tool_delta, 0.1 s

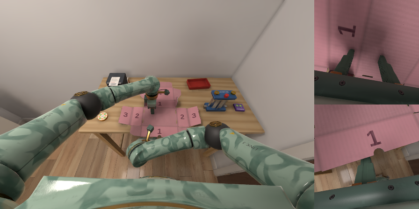R -14 602 210, 26 81 53, 97 -21 -15, 0. L -27 575 403, 0 100 0, -3 0 -100, 54. Base. Head 2 53. Camera 1409, 0 80 60, 100 0 0

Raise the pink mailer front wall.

R501500501500500500500 L500500508500500500500 B500500500
